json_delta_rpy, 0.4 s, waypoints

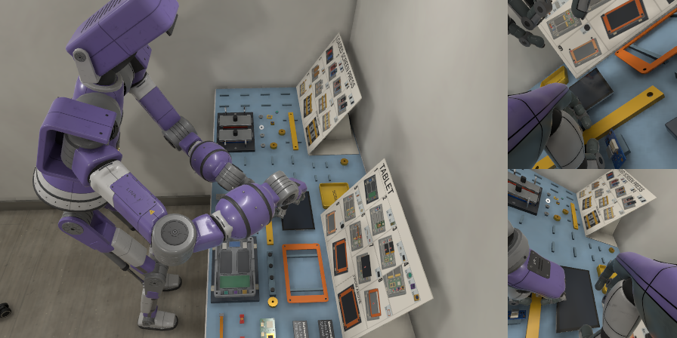R 550 -146 123, 0 0 -100, 51 86 0, 36, tips 15 11 112, 15 82 114, 6 43 74, -10 40 66. L 497 -96 -4, 7 1 -100, -100 -2 -7, 7, tips 17 -31 106, 18 -62 107, 6 -43 73, -10 -40 65. Base. Camera 429 -907 1112, 2 68 -74, 100 -2 0

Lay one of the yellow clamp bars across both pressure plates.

{"right": {"position": {"x": 0.0, "y": 0.2, "z": 0.2}, "thumb": {"thumb_x": -0.1, "thumb_y": -0.1, "thumb_z": 0.0}, "index": {"index_x": -0.7, "index_y": -0.2, "index_z": -0.7}, "middle": {"middle_x": 0.0, "middle_y": 0.0, "middle_z": 0.1}, "ring": {"ring_x": 0.0, "ring_y": 0.2, "ring_z": -0.7}}, "left": {"position": {"x": 0.0, "y": -1.0, "z": 4.0}, "grip": 0.00, "thumb": {"thumb_x": 1.1, "thumb_y": -9.0, "thumb_z": -3.1}, "index": {"index_x": 1.0, "index_y": 9.2, "index_z": -3.1}, "middle": {"middle_x": 0.0, "middle_y": -0.1, "middle_z": -4.2}, "ring": {"ring_x": 0.0, "ring_y": 0.0, "ring_z": -4.3}}}
